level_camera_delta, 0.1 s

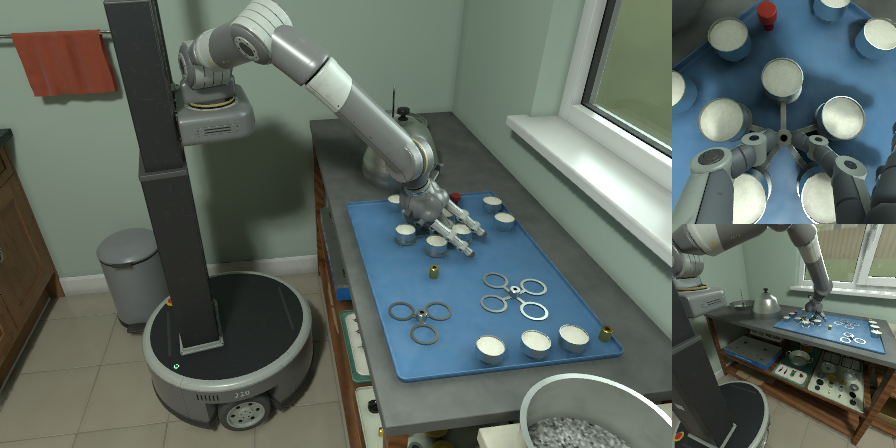R 235 698 1069, 31 87 37, 76 0 -65, 15, tips 0 -20 175, 30 125 156, 0 18 177, -30 125 156. Base. Camera 1508, -1 54 84, 100 2 0

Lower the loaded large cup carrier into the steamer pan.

R500501500500500500486t500521491i500501499m500468484r500501499 B500500500
